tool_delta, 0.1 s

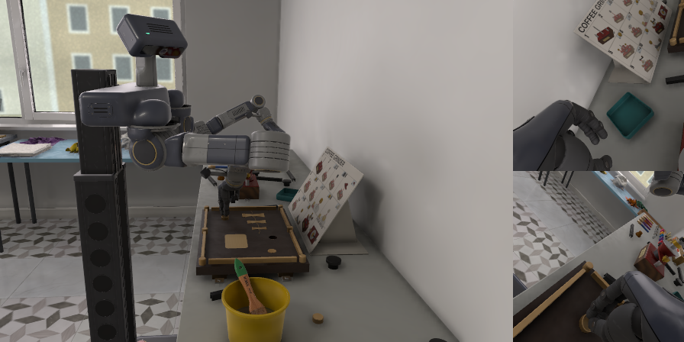R -96 486 1246, -1 100 1, -32 -1 95, 0, tips 15 41 124, 24 50 125, 6 51 125, -10 40 65, -22 39 59. L 91 375 1706, 0 100 0, -82 0 57, 21, tips 15 -29 124, 24 -65 126, 7 -65 126, -10 -40 66, -21 -39 60. Base. Camera 555, 1 26 96, 100 -2 0

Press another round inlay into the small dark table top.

R500499507500500500500t500504498i500497499m501498499r500500498l501500498 L500500500500500500499t500500500i499501500m500500500r500500500l500500500 B500500500
